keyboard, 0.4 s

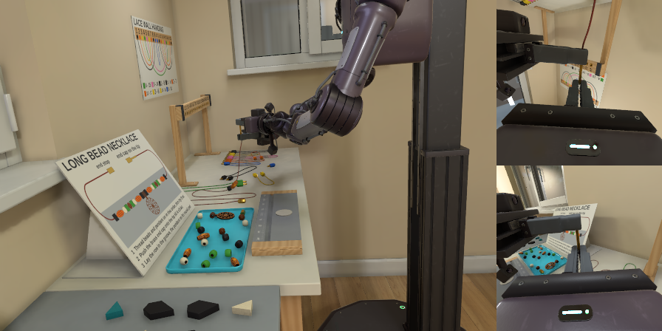R -40 226 1326, -77 0 -64, -64 1 77, 4. L -41 173 1320, -64 0 77, -77 0 -64, 3. Base. Camera 417, -2 24 97, 100 8 0

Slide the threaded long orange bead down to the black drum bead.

R> x4 L> z15
